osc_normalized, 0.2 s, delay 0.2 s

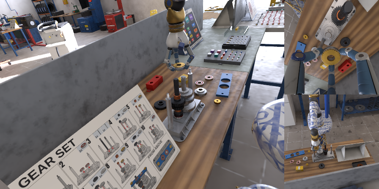R 542 -87 231, 0 -1 -100, 100 9 0, 47, tips 0 -33 146, 27 15 146, -26 15 146. Base. Camera 230 541 555, 56 -63 -54, -81 -57 -17

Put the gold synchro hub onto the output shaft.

[-0.070, 0.074, 0.019, 0.000, 0.000, 0.000, 0.55, 0.000, 0.000, 0.000, 0.000, 0.000, 0.000, 0.000, 0.000, 0.000, 0.000, 0.000, 0.000]
